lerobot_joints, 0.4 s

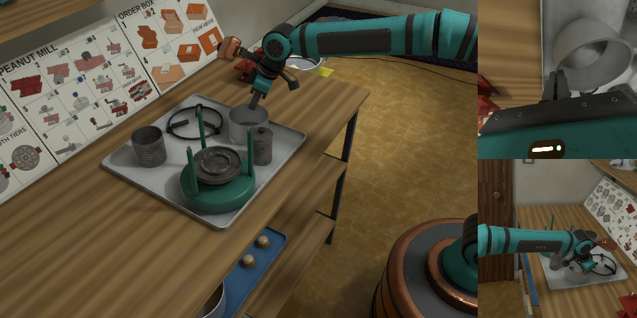R joints 1 7 95 4 57 -12, 810 0 75, 35 6 -93, -16 99 0, 3. Camera 411 921 751, 33 -67 -67, -91 -41 -4
{"j1.pos": 1.1, "j2.pos": 7.5, "j3.pos": 95.3, "j4.pos": 4.3, "j5.pos": 56.5, "j6.pos": -12.3, "grip.pos": 3}

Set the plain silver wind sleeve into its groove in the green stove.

{"j1.pos": 0.2, "j2.pos": 7.0, "j3.pos": 85.5, "j4.pos": 4.5, "j5.pos": 66.9, "j6.pos": -12.7, "grip.pos": 0}
